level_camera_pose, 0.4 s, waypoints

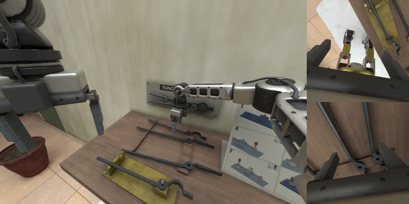R 130 359 460, 0 100 -1, 52 1 85, 85. L -172 145 156, 0 100 0, 94 0 35, 110. Base. Camera 1254, 0 42 91, 100 0 0
R533590365500600499552501585085 L457536289500600500594500535110 B500500500

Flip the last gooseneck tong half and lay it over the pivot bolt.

R534590368500600500552500585085
